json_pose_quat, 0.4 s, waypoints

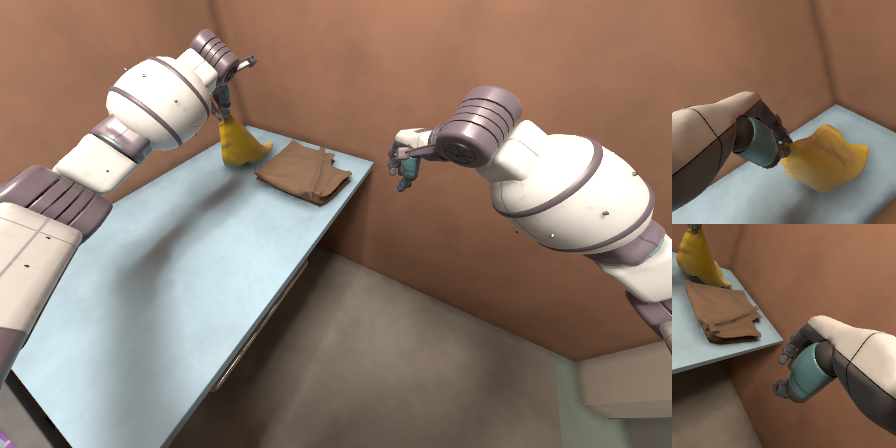R 682 -134 1054, 18 3 -98, 97 17 18, 31, tips 22 32 154, 30 84 155, 6 83 154. L 973 421 1076, 24 10 -97, -57 -79 -22, 0, tips 21 -55 151, 31 -68 155, 6 -66 153. Base. Head 3 49. Camera 208 4 1406, 66 3 -75, 5 -100 0
{"right": {"position": [0.682, -0.134, 1.054], "rotation": [0.058, 0.641, 0.762, 0.070], "gripper": 0.031, "thumb": [0.022, 0.032, 0.154], "index": [0.030, 0.084, 0.155], "middle": [0.006, 0.083, 0.154]}, "left": {"position": [0.973, 0.421, 1.076], "rotation": [0.085, -0.941, 0.311, -0.098], "gripper": 0.000, "thumb": [0.021, -0.055, 0.151], "index": [0.031, -0.068, 0.155], "middle": [0.006, -0.066, 0.153]}, "base": [0.000, 0.000, 0.000], "head": [0.048, 0.851]}

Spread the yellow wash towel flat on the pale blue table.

{"right": {"position": [0.682, -0.134, 1.055], "thumb": [0.021, 0.033, 0.153], "index": [0.030, 0.083, 0.155], "middle": [0.006, 0.084, 0.155]}, "left": {"position": [0.958, 0.431, 1.148], "rotation": [0.116, -0.930, 0.336, -0.096], "thumb": [0.026, -0.086, 0.134], "index": [0.029, -0.042, 0.142], "middle": [0.007, -0.056, 0.149]}}
